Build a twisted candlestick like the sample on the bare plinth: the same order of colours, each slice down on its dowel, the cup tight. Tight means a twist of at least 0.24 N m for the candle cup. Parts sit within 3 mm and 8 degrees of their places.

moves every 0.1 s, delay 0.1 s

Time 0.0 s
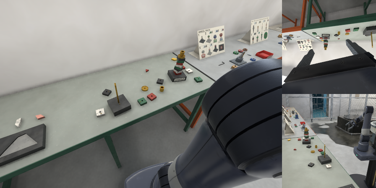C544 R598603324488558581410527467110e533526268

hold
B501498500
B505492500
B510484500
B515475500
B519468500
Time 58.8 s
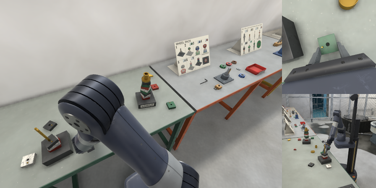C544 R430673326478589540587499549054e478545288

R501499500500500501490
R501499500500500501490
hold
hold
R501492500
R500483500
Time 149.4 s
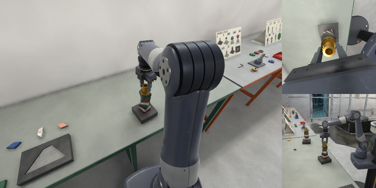C544 R508616378500600500581500442045e524532300

R500500499500445500500
R500499499499445500500
R501499499499445500500
R501500500500444500500
R501500500500444500500
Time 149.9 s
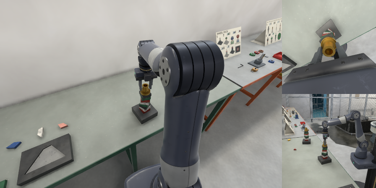C544 R508616378500600500591500541045e524532300

R500499499500444500500
R500499499500444500500
R501499499500444500500
R501500500500445500500
R501500500500444500500
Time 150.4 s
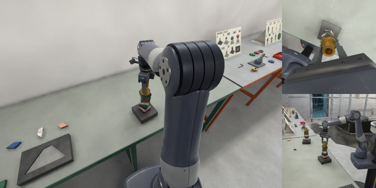C544 R507616378500600500511500599045e524532300

R500500499500444500500
R500499499500444500500
R501499499500444500500
R501500500500444500500
R501500500500445500500
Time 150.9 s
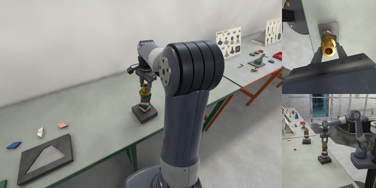C544 R507616378500600500419500558045e524532300

R500499499500445500500
R501500499500457500460
R501502499500479500460
R501502499500494500460
R501501499500500500464
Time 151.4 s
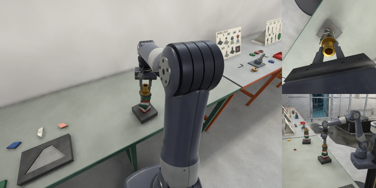C544 R507617378500600500400500501036e524532300

hold
hold
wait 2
R501501499500523500500
R501501499500547500500
R501501499500556500500
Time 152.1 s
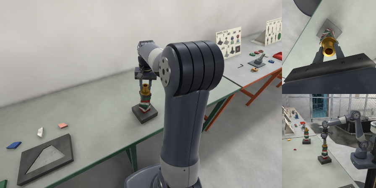C544 R507617378500600500401500515036e524532300

R501501499500557500500
R501501499500557500500
R501501499500557500500
R500501499500558500500
R500501500500557500500
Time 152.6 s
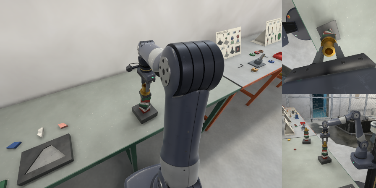C544 R508617378500600500472500596036e524532300

R500501500500557500500
R500501500500556500500
R500501500500556500500
R500501500500557500500
R501501500500558500500
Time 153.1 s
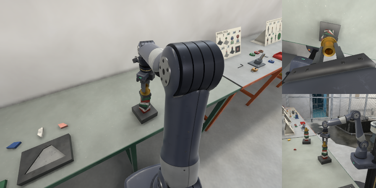C544 R507617378499600499569501573036e524532300

R501501501500558500500
R501500501500557500500
R501500501500557500500
R501500501500557499500
R501500501500558499500
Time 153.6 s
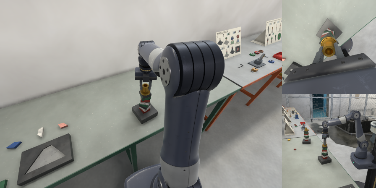C544 R507617378499600500597501476036e524532300

R501500501500557500500
R502500501500557500500
R502500500500557499500
R502500500500558499500
R502500500500558500500
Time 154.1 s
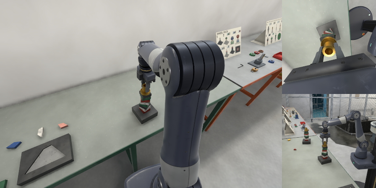C544 R507617378499600500538500408036e524532300

R502500500500557500500
R502500500500557500500
R502500500500557500500
R502500499500557500500
R502500499500553500500
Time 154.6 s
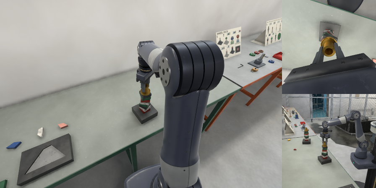C544 R507617378500600500439500421036e524532300

R502500499500534500500
R502500499500514500500
hold
hold
R501500499500501500510
